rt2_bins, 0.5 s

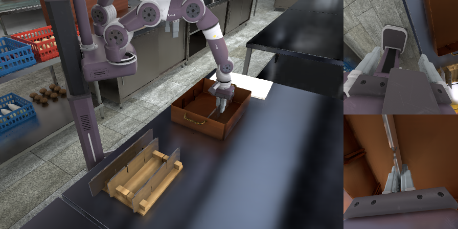R 470 -388 47, 1 -4 -100, -56 82 -4, 10. L 345 -60 337, 0 0 -100, 0 -100 0, 94. Base. Camera -114 -1187 685, 31 76 -57, 93 -38 1

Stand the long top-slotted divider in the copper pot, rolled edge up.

0 130 128 131 128 127 128 255 128 128 128 128 128 128 0 128 128 128
